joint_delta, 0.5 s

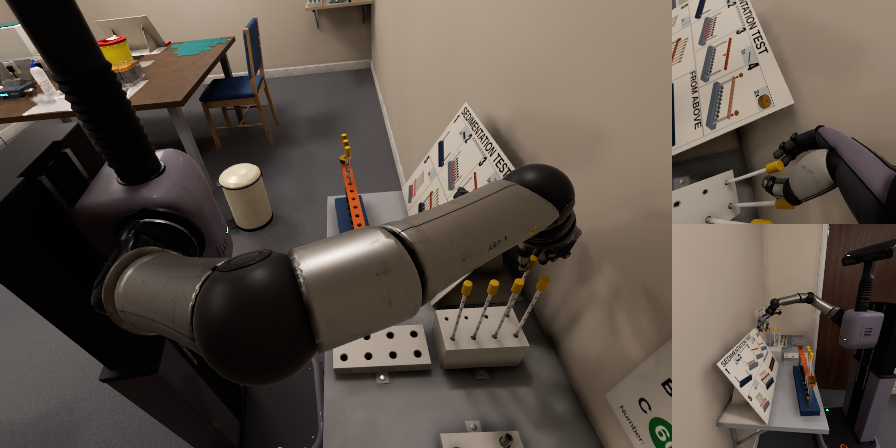R joints 129 41 46 81 -62 -44 4, 614 -171 1029, 0 0 -100, 92 39 0, 22, tips 13 22 104, 20 57 105, 5 57 105, -8 34 55. Torso joints 737. Base. Camera 310 -466 1437, 4 74 -67, 99 -14 -9

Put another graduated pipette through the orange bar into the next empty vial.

R500498499502499501503492t500504500i500496500m500496500r500500500 B500500500
